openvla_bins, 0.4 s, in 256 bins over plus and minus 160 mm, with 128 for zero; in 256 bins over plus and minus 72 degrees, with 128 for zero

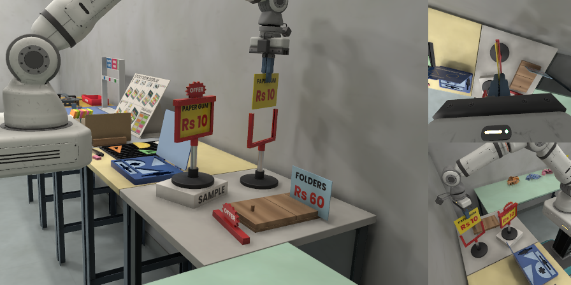R 161 -196 1238, -5 97 22, 80 17 -58, 1. Base. Camera 423, 4 -97 -23

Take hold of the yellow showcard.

128 132 129 129 128 128 8 128 128 128
